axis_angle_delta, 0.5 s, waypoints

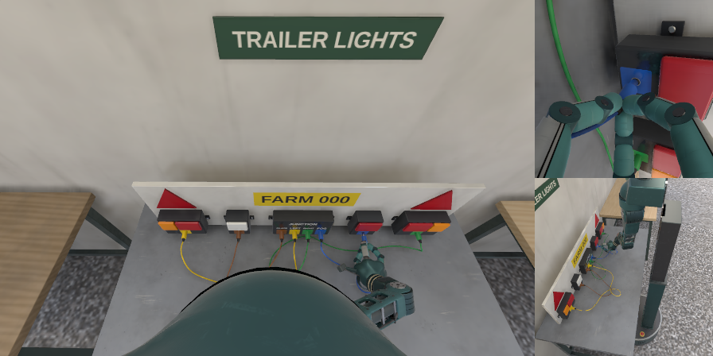R 425 -329 62, 91 -16 -40, 25 -56 79, 4, tips 0 -11 153, 7 4 151, -11 6 153. Base. Camera 103 4 900, 58 3 -81, 5 -100 0

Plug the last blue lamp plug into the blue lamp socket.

position: 1.0 0.1 0.1; gripper: 0.0; thumb: 0.0 0.5 -0.2; index: -0.1 0.0 0.0; middle: 0.6 -0.4 -0.3
base: 0.0 0.0 0.0
